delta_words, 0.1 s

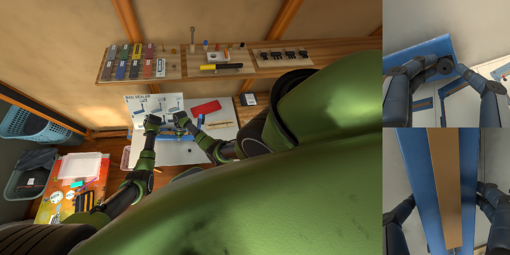R -95 954 362, -10 98 17, 3 -17 98, 81, tips 0 -50 145, 12 48 147, -12 48 147. L -271 903 365, 6 100 -2, -90 7 43, 29, tips 0 23 145, 12 -22 146, -12 -23 147. Base. Head -27 66. Camera 997, 0 91 40, 100 0 0

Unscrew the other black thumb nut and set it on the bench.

R right 0 tipaway 0 close 15t500518499i500486500m500486500 L right 1 up 2 near 23 tipaway 3 cw 13 tipright 1 open 1t500501501i500500500m500500500 B500500500
